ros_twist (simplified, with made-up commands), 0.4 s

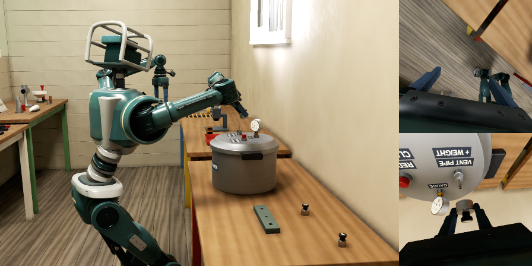R 588 -70 325, 63 -14 -77, 22 98 0, 39. L 401 440 350, 0 0 -100, 0 -100 0, 110. Base. Camera -506 -1622 629, 47 86 -20, 87 -49 -1

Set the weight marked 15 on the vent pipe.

right_twist: {linear: {x: -0.005, y: 0.001, z: -0.004}, angular: {x: 0.00, y: 0.00, z: 0.00}}
right_gripper: {position: 0.000}
left_twist: {linear: {x: 0.000, y: 0.000, z: 0.000}, angular: {x: 0.00, y: 0.00, z: 0.00}}
left_gripper: {position: 0.110}
cmd_vel: {linear: {x: 0.000, y: 0.000}, angular: {z: 0.000}}
